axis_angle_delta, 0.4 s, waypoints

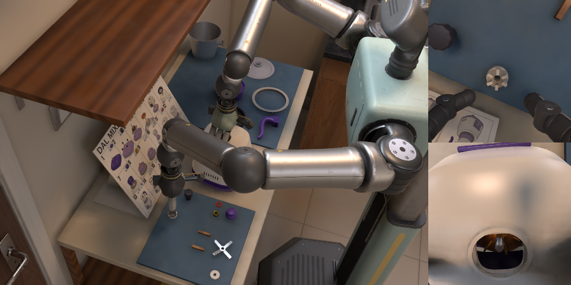R 477 -60 157, -1 -1 -100, 31 95 -1, 126, tips 0 -83 141, 23 82 141, 0 83 141, -23 82 141. L 607 157 80, 0 0 -100, -19 98 0, 46, tips 0 33 145, 23 -99 132, 0 -31 147, -23 -103 129. Base. Camera 427 989 1291, 5 -67 -74, -99 -13 5

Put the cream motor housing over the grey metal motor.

right position: -0.1 -0.1 -0.7; thumb: 0.0 3.7 1.0; index: 0.0 -2.1 0.8; middle: 0.0 -2.3 0.8; ring: 0.0 -1.8 0.7
left position: 0.0 0.0 0.0; gripper: 4.6; thumb: 0.0 0.0 0.0; index: 0.0 -0.4 -0.4; middle: 0.0 0.0 0.0; ring: 0.0 0.0 0.0
base: 0.0 0.0 0.0
